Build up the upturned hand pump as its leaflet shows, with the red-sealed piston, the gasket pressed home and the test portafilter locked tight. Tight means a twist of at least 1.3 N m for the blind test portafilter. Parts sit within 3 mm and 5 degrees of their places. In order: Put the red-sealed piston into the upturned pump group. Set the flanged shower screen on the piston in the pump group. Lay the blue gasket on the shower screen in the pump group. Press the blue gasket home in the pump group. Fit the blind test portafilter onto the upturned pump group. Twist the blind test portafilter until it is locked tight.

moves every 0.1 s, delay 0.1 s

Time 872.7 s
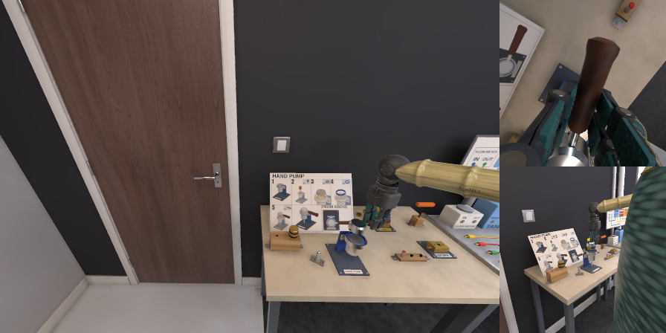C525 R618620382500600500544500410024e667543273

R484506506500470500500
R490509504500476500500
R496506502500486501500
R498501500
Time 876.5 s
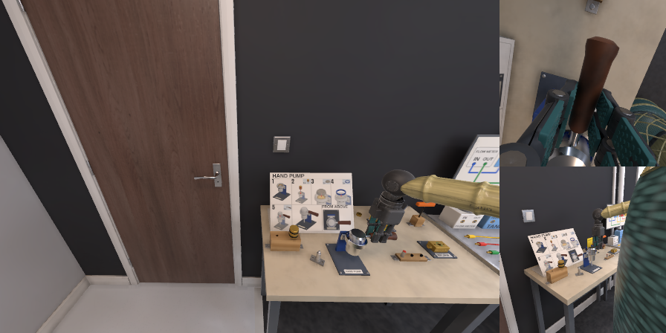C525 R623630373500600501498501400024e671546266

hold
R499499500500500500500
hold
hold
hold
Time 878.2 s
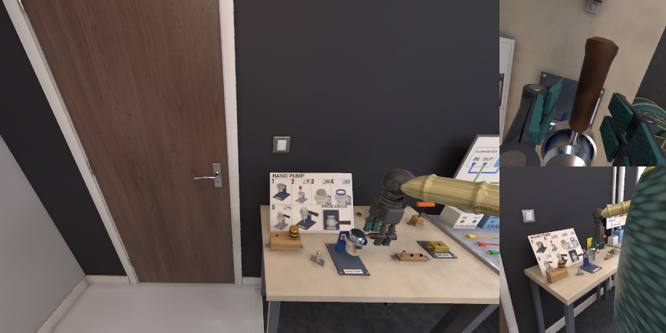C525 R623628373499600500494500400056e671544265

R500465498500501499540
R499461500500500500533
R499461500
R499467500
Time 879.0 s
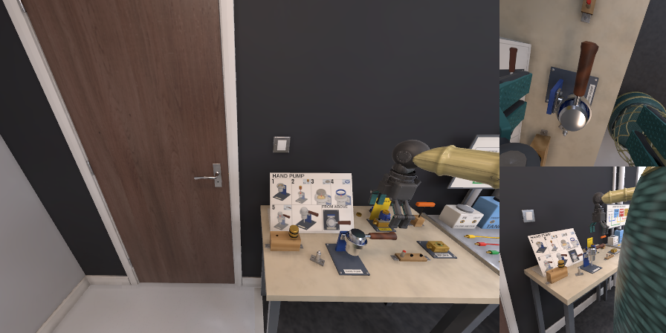C525 R623605373500600500493500400112e669537262

hold
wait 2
R499500499
hold
hold
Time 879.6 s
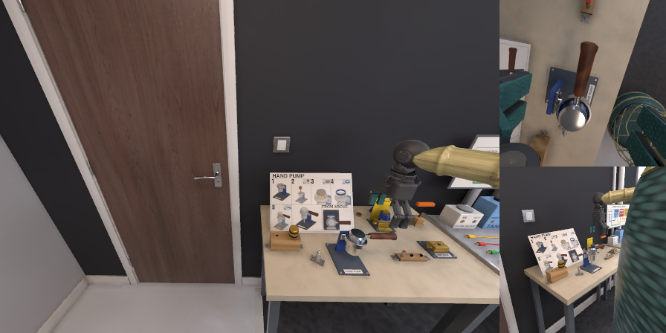C525 R623605372500600500493500400112e669537262

hold
hold
hold
hold
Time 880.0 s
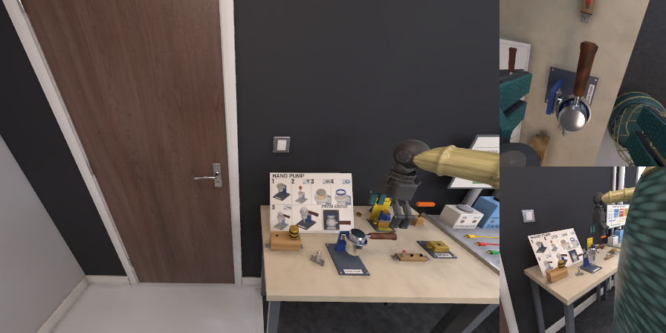C525 R623605372500600500493500400112e669537262

hold
hold
hold
hold
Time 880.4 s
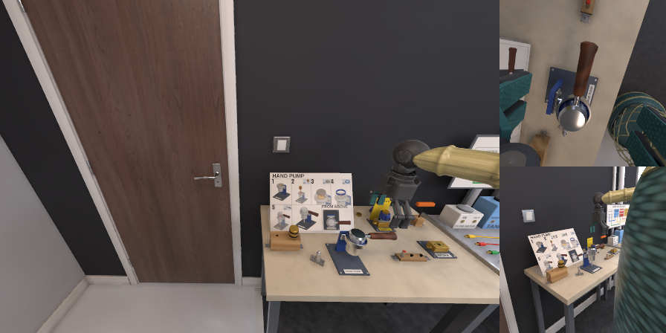C525 R623605372500600500493500400112e669537262

done
